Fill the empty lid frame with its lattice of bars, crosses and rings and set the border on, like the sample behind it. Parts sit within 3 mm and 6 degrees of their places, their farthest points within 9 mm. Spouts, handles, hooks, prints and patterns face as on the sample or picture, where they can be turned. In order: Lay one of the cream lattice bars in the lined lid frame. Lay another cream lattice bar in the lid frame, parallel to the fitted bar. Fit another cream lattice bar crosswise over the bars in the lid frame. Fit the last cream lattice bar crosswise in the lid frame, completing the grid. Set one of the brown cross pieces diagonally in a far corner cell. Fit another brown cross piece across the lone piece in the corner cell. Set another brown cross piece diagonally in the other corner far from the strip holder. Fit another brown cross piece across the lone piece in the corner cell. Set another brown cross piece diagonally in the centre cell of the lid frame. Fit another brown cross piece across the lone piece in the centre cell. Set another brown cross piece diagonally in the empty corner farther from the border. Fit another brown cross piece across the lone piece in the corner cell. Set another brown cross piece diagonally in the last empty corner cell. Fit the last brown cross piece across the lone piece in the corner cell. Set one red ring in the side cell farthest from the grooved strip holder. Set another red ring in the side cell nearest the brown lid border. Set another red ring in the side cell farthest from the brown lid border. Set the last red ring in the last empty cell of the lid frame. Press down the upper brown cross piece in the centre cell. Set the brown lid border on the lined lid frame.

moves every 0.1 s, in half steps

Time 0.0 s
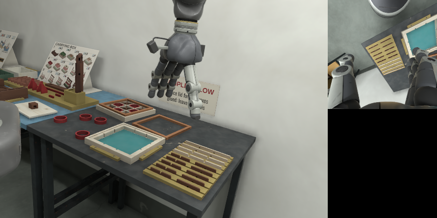C518 R514544417500600500452500588152t500408676i530590678m500590678r470590678e429440381

hold
Ri500503499r500503499
Ri500513494r500513494
Ri500520490r500520490
Ri500528483r500528483
Ri500522485r500522485
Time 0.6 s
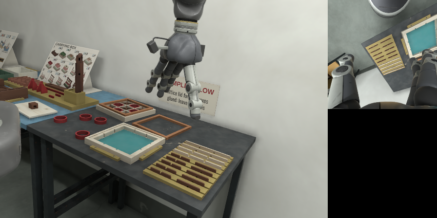C518 R514544417500600500452500588152t500407676i530615665m500590678r470615665e429440381

Ri500512491r500512491
Ri500506495r500506495
Ri500503497r500503497
Rt500501500m500499500
R503502504500502500500t500509500m500491500
R507504507500506500500t500512500m500488500
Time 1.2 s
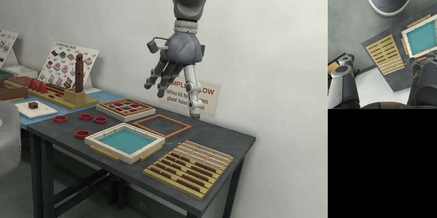C518 R514545417500600500452500588152t500410676i530621660m500587679r470621660e429440381

R515510515500512500500t500511499m500489499
R523516526502518502500t500509499m500490499
R532524539502528502500t500508500m500489500
R539530546502536500500t500507500m500488500
R542534551504538499500t500507500m500488500
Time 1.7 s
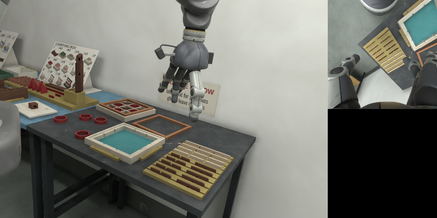C518 R520549424499600501469499595123t500424676i530621660m500570678r470621660e439444386

R544534549504540499500t500507500m500488500
R543534547504540499500t500507500m500488500
R539534546504540499500t500508500m500488500
R537534544506540499500t500509500m500488498
R536534540506540497500t500509499m500488492
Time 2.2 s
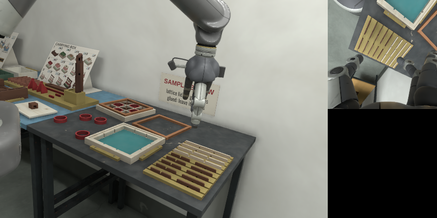C518 R533559439500600505511495599091t500435676i530621660m500550678r470621660e451452395

R531532535504538497500t500510499m500488487
R526530532504536497500t500510500m500488485
R523528526504532497500t500510500m500489489
R518524519504528497500t500510497m500489495
R513518514502522498500t500512491m500490499
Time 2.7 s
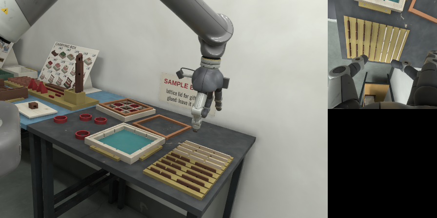C518 R540568447503600507543493590058t500449675i530621660m500530660r470621660e457459402

R508514509502518498500t500512486m500488500
R503510506502512500500t500512485m500489500
R503506504502508500500t500511490m500494500
Rt500508495m500496500
R500502500t500506499
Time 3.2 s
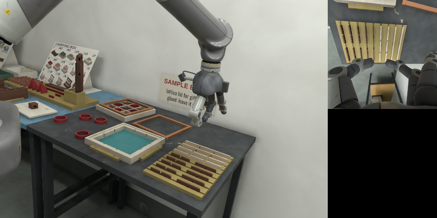C518 R541570449504600507552491585027t500468658i530621660m500518660r470621660e458460404

Rt500505500
Rt500506501
Rt500507500
Rt500506500
Rt500506500
